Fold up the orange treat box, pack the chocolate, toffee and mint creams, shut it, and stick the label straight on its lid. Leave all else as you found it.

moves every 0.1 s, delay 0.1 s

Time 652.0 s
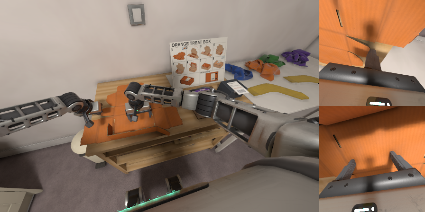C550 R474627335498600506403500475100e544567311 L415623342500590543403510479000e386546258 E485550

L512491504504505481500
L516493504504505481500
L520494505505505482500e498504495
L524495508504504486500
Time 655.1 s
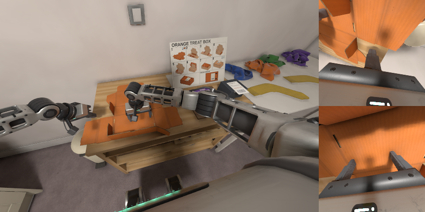C550 R474627335498600506403500475100e543567311 L411616327515587547405525484000e376540241 E485550

L469513468
L470515470
L473516472500500499500
L482516482501501498500
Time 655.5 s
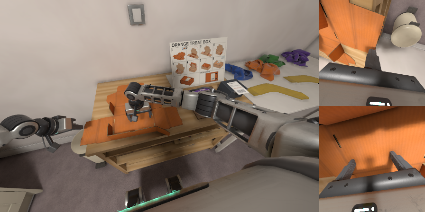C550 R474627335498600506403500475100e543567311 L400621315514587546404524484000e374539230 E485550

L492518493501501497500
L498519500500501497500
L501517502500500497500
L507511502500500498500
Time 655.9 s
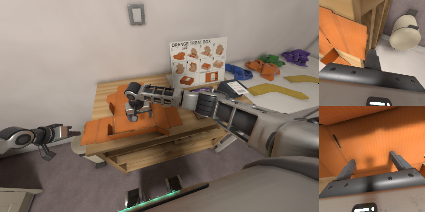C550 R474627335498600506403500475100e543567311 L397629311519586547405528485000e374540227 E485550

L512503503
L509495502
L503490502
L503486502
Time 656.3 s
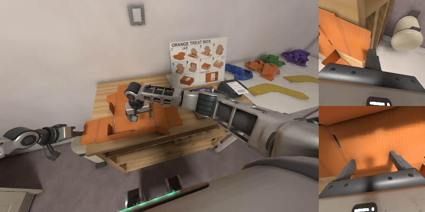C550 R474627335498600506403500475100e543567311 L400629312519586547406529485000e374542228 E485550

L505484502
L511483503501501497500
L517484505502502494500
L524487506503504488500
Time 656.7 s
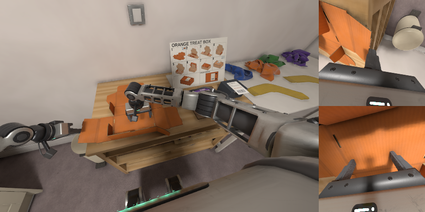C550 R474627335498600506403500475100e544567311 L403621313522585548407533486000e373539226 E485550

L530489508504505483500
L532491509504504483500e501504505
L528490508504503486500e501503506
L519494506
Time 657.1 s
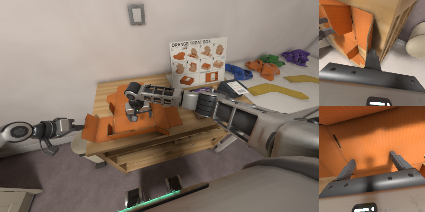C550 R474627335498600506403500475100e544567311 L413616315541576551415551492000e374540226 E485550

L508499503501501497500
hold
hold
L510492503
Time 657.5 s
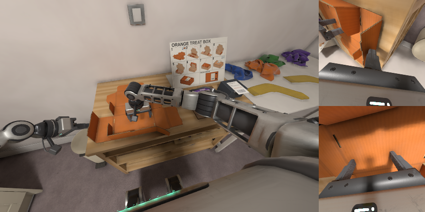C550 R474627335498600506403500475100e544567311 L416615316545573551417555494000e374540227 E485550

L520484505
L526482506499500501500
L527485507499500503500
L528487507499499504500
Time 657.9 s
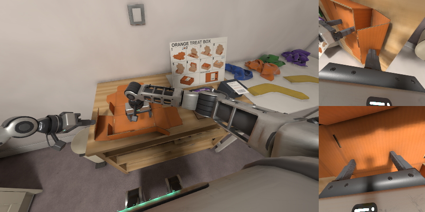C550 R474627335498600506403500475100e543567311 L426608318543574551416554494000e374538230 E485550

L528490507498499505500
L527494506498499505500
L525495506498499505500
L517488502495499506500
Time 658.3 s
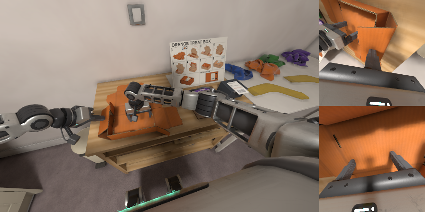C550 R474627335498600506403500475100e543567311 L437604321536578550412547491000e376538239 E485550

L508479499493499508500
L503474497491499510500
L503472497489499511500
L507474501487499512500e513477534
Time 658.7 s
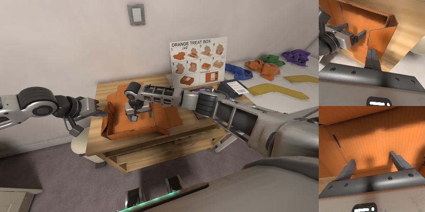C550 R474627335498600506403500475100e543567311 L440595319526587542407534485000e377534244 E485550

L510477504486499513500e520477541
L507486504490500509500
hold
L499501501499500501500
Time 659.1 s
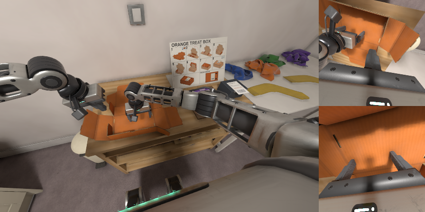C550 R474627335498600506403500475100e543567311 L443587320512595527403517480000e383526258 E485550

hold
hold
R506501498499499499460 L500501501500500499540
R511489498499499500460 L501502501500500500540
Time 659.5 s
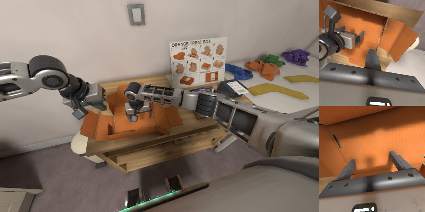C550 R475627334499600505403501474082e544567311 L443587320511596527403517480004e383526258 E485550

R519470497498501503460 L507506504496500503540
R527455493496502505460 L514511508493500505540
R531453490494502506460e541488506 L517515510491499506540
R531459486494502506477e541490502 L517516510491499507527
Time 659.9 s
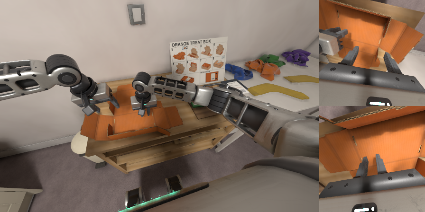C550 R485611332492600501403493477014e559564313 L448591323505598519403509479084e390527267 E485550

R532476472496501507500e545499493 L516516509492500506500
R533493458497500508500 L515517508493500505500
R533501452497500509500 L513521506
R531504453497500509500 L511527503499500501500
